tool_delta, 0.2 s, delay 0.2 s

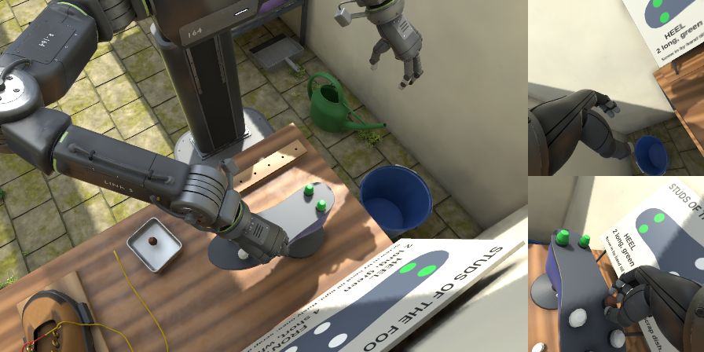R -18 668 188, -2 100 0, 93 2 -37, 17, tips 13 25 103, 21 57 106, 5 52 103, -9 36 47, -18 35 43. L 225 578 501, 0 100 0, -76 0 65, 53, tips 13 -7 104, 20 -72 106, 5 -72 105, -8 -34 55, -18 -33 50. Base. Camera 864, -3 90 44, 100 4 0

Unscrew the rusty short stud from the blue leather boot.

R501500499499502612499t500501500i500500500m500498499r500499500l500499501 L500500500500500500499t500500500i500500500m500500500r500499500l500500500 B500500500
